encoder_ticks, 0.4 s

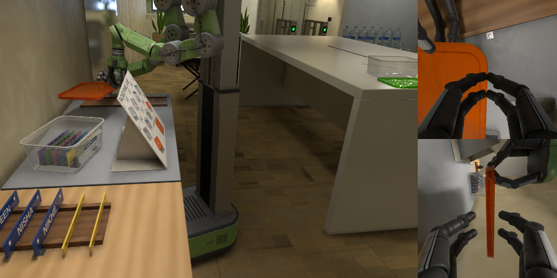R joints 50 -18 51 38 137 -140 -56, 430 -246 983, 50 87 0, 1 -1 100, 40, tips 18 -28 147, 18 28 147, -18 27 147, -18 -28 147. L joints -50 -17 78 47 43 -129 65, 376 -132 1001, 10 -4 -99, -86 50 -10, 0, tips 18 4 145, 18 -8 145, -18 -8 146, -18 4 146. Torso joints 815. Base. Camera 627 1438 1410, -40 -82 -41, -90 43 3
2616,1846,2625,2476,3605,459,1412,40,18,-28,147,18,28,147,-18,27,147,-18,-28,147,1482,1859,2933,2583,2541,580,2788,0,18,4,145,18,-8,145,-18,-8,146,-18,4,146,815,0,0,2048

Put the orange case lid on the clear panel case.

2603,1833,2625,2491,3591,490,1395,39,18,-26,147,18,26,147,-18,26,147,-18,-26,147,1481,1859,2933,2584,2539,581,2788,0,18,-24,124,18,36,110,-18,36,109,-18,-39,110,815,0,0,2048
